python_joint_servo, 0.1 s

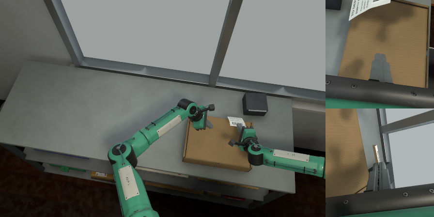R joints 76 31 -110 103 3 -55 16, 675 -63 207, 82 24 -52, 53 1 85, 0. L joints 59 29 -72 73 97 -60 -60, 674 72 170, 0 -62 -78, -100 0 0, 0. Torso joints 859. Base. Camera 87 224 1457, 45 7 -89, 15 -99 0
right.servo_j([1.320, 0.539, -1.923, 1.791, 0.047, -0.955, 0.283])
right.gripper.move(0.000)
left.servo_j([1.033, 0.512, -1.264, 1.278, 1.686, -1.054, -1.042])
left.gripper.move(0.000)
torso.move(0.859)
base.move(0.000, 0.000, 0.000)

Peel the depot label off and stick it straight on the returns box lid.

right.servo_j([1.298, 0.481, -1.915, 1.846, 0.065, -1.080, 0.296])
